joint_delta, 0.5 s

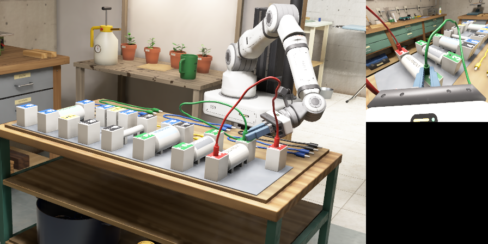R joints -56 56 80 -77 72 -47, 597 422 956, 80 -47 -36, -51 -86 0, 13. Torso joints 512. Base. Camera 1876 1263 1424, -73 -63 -28, -66 75 6

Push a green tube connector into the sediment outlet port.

R502500501497500501515 B500500500
